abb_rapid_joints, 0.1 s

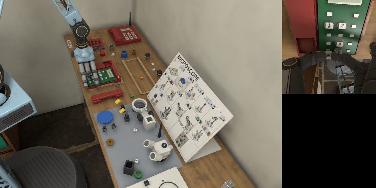R joints -32 38 -24 128 33 22 94, 541 82 49, -3 -5 -100, -39 -92 6, 9, tips 0 -18 158, 30 110 168, 0 14 160, -30 117 164. Torso joints 493. Base. Camera 21 -802 933, 51 46 -72, 70 -71 5
MoveAbsJ [-31.7,38.0,-23.9,127.9,33.0,22.0,93.9], vmax, fine, tool0;
g_MoveTo 9.5;
Set_thumb [0.0,-18.3,158.1];
Set_index [30.3,109.9,167.9];
Set_middle [0.0,14.5,160.3];
Set_ring [-30.3,116.5,164.1];
Set_torso [492.6];
Set_base [0.0,0.0,0.0];

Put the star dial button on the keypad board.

MoveAbsJ [-31.3,38.2,-23.5,127.7,32.8,21.8,93.1], vmax, fine, tool0;
g_MoveTo 0.0;
Set_thumb [0.0,-15.3,157.1];
Set_index [30.3,108.9,168.9];
Set_middle [0.0,10.8,158.4];
Set_ring [-30.3,115.5,164.1];
